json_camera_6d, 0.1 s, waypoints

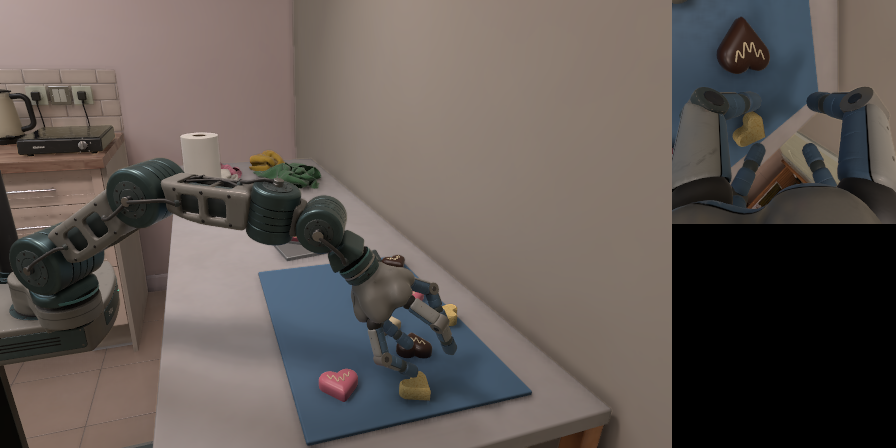R 145 192 715, 63 74 23, 50 -16 -85, 80, tips 0 -50 158, 49 0 157, 0 49 157, -49 0 157. Base. Camera 517, 1 -94 -35
{"arm": {"position": [0.145, 0.192, 0.715], "rotation": [0.590, -0.655, 0.473, 0.503, -0.161, -0.849], "gripper": 0.080, "thumb": [0.000, -0.050, 0.158], "index": [0.049, 0.000, 0.157], "middle": [0.000, 0.049, 0.157], "ring": [-0.049, 0.000, 0.157]}, "base": [0.000, 0.000, 0.000]}

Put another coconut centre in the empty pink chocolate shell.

{"arm": {"position": [0.150, 0.206, 0.705], "rotation": [0.590, -0.655, 0.473, 0.503, -0.161, -0.849], "gripper": 0.080, "thumb": [0.000, -0.050, 0.157], "index": [0.049, 0.000, 0.157], "middle": [0.000, 0.049, 0.157], "ring": [-0.050, 0.000, 0.157]}, "base": [0.000, 0.000, 0.000]}
